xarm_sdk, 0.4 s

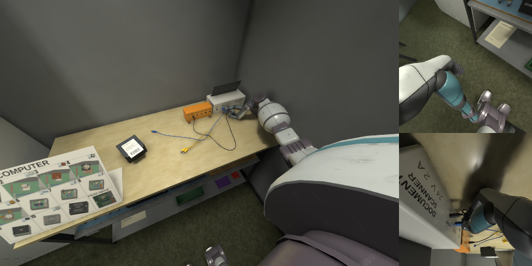R 726 -621 844, 76 65 -7, -20 13 -97, 0, tips 18 47 154, 25 65 155, 9 54 87. L 137 238 651, -18 -44 -88, -40 -79 47, 119, tips 21 14 152, 30 -130 154, 6 -130 154. Base. Head -31 49. Camera 146 -40 1496, 57 -33 -75, -51 -86 0
right.set_servo_cartesian([725.6, -621.1, 844.5, -94.1, 13.3, -50.4])
right.set_gripper_position(0)
right.move_thumb(18.3, 47.3, 153.8)
right.move_index(25.3, 65.1, 155.1)
right.move_middle(9.0, 54.0, 86.7)
left.set_servo_cartesian([136.9, 237.9, 651.5, 151.7, -2.0, -25.6])
left.set_gripper_position(850)
left.move_thumb(21.4, 13.5, 151.9)
left.move_index(29.9, -129.6, 153.6)
left.move_middle(5.8, -130.1, 154.5)
base.move(0.0, 0.0, 0.0)
head.move(-30.7, 49.0)

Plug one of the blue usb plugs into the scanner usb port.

right.set_servo_cartesian([729.5, -618.4, 846.2, -93.7, 12.9, -50.6])
right.move_thumb(21.9, 57.4, 151.1)
right.move_index(26.2, 56.4, 152.3)
right.move_middle(9.0, 54.0, 86.8)
left.set_servo_cartesian([138.0, 238.0, 651.1, 151.7, -1.9, -25.6])
left.move_index(29.9, -129.5, 153.6)
left.move_middle(5.8, -130.0, 154.5)
base.move(0.1, 0.1, 0.0)
